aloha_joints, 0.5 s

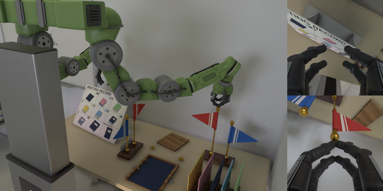R joints 43 26 50 35 68 -119 -108, 594 -523 345, 46 19 -87, -38 92 0, 0, tips 19 -4 146, 18 8 147, -18 6 147, -18 -6 147. L joints 0 -1 87 25 121 146 -128, 547 193 334, 0 0 -100, 35 -94 0, 34, tips 18 25 147, 18 -25 146, -18 -25 146, -18 25 146. Torso joints 841. Base. Camera -584 -751 815, 81 47 -36, 51 -86 2
[-0.006, -0.013, 1.527, 0.441, 2.118, 2.551, -2.227, 0.27, 0.018, 0.025, 0.147, 0.018, -0.025, 0.146, -0.018, -0.025, 0.146, -0.018, 0.025, 0.146, 0.754, 0.454, 0.869, 0.613, 1.179, -2.083, -1.892, 0.00, 0.019, -0.004, 0.146, 0.018, 0.008, 0.147, -0.018, 0.006, 0.147, -0.018, -0.006, 0.147, 0.841, 0.000, 0.000, 0.000]

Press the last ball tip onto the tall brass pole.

[-0.009, -0.004, 1.519, 0.438, 2.118, 2.550, -2.223, 0.27, 0.018, 0.025, 0.147, 0.018, -0.025, 0.147, -0.018, -0.025, 0.147, -0.018, 0.025, 0.147, 0.754, 0.457, 0.837, 0.617, 1.159, -2.051, -1.921, 0.00, 0.019, 0.002, 0.143, 0.018, -0.001, 0.143, -0.018, -0.004, 0.142, -0.018, 0.005, 0.142, 0.841, 0.000, 0.000, 0.000]
